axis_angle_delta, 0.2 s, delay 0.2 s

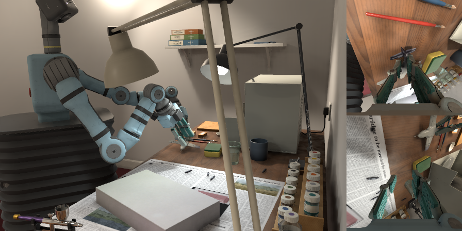R 467 -210 114, 56 15 -81, 64 54 54, 39. L 557 6 40, 10 -52 -85, 77 -50 40, 13. Camera 23 -1297 462, 34 92 -22, 94 -35 -3

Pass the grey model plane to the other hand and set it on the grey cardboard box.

right position: 2.6 1.8 1.5; rotation: 0.79 0.44 -0.42 8.3
left position: 0.3 -2.5 3.9; rotation: -0.08 -0.63 -0.77 14.0; gripper: 1.0
